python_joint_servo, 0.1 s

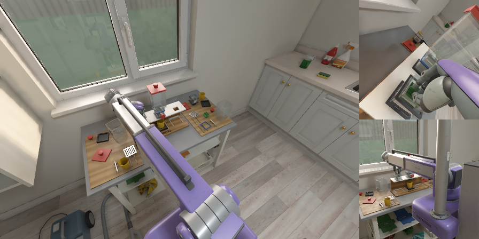R joints -4 92 212 -38 -96 92, 746 -66 218, -3 -2 -100, -3 -100 2, 0, tips 14 40 121, 23 56 121, 6 53 122, -7 29 65, -17 31 57. Torso joints 692. Base. Camera 23 124 874, 58 -41 -71, -58 -82 0
arm.servo_j([-0.071, 1.608, 0.212, -0.665, -1.684, 1.605])
arm.gripper.move(0.000)
arm.move_thumb(0.014, 0.040, 0.121)
arm.move_index(0.023, 0.056, 0.121)
arm.move_middle(0.006, 0.053, 0.122)
arm.move_ring(-0.007, 0.029, 0.065)
arm.move_little(-0.017, 0.031, 0.057)
torso.move(0.692)
base.move(0.000, 0.000, 0.000)

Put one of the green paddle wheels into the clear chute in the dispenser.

arm.servo_j([-0.070, 1.620, 0.212, -0.665, -1.694, 1.597])
arm.gripper.move(0.009)
arm.move_thumb(0.014, 0.034, 0.122)
arm.move_index(0.023, 0.057, 0.121)
arm.move_middle(0.006, 0.059, 0.123)
arm.move_ring(-0.007, 0.029, 0.063)
arm.move_little(-0.016, 0.031, 0.058)
